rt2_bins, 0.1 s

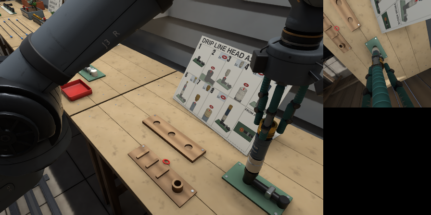R 498 -411 218, -1 0 -100, 100 -6 -1, 45. Base. Camera 45 -420 557, 67 46 -59, 55 -83 -2

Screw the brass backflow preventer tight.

0 128 128 128 128 128 128 165 128 128 128
